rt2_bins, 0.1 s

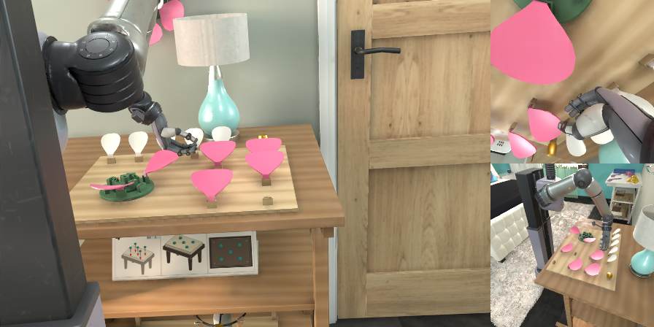R 514 -248 864, -16 -94 -29, 32 23 -92, 18, tips 12 24 104, 18 54 105, 4 54 106, -10 55 102. Base. Camera -649 -340 1237, 94 -3 -35, -6 -100 -7

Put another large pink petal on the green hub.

0 127 124 127 128 128 128 198 128 128 128 128 128 128 128 128 128 128 128 128 128 128 128
